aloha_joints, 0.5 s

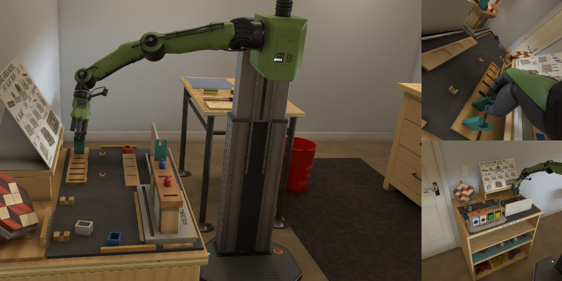R joints -51 77 31 52 69, 166 -768 90, 0 -17 -99, 100 4 0, 18, tips 15 30 124, 24 63 125, 6 63 125, -10 40 66. Torso joints 802. Base. Camera 1835 -624 701, -92 19 -34, 18 98 8
[-0.891, 1.347, 0.539, 0.915, 1.209, 0.19, 0.015, 0.030, 0.124, 0.024, 0.063, 0.125, 0.006, 0.063, 0.125, -0.010, 0.040, 0.066, 0.802, 0.000, 0.000, 0.000]

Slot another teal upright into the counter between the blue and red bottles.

[-0.890, 1.350, 0.531, 0.924, 1.212, 0.19, 0.015, 0.030, 0.124, 0.024, 0.063, 0.125, 0.006, 0.063, 0.125, -0.010, 0.040, 0.066, 0.779, 0.000, 0.000, 0.000]
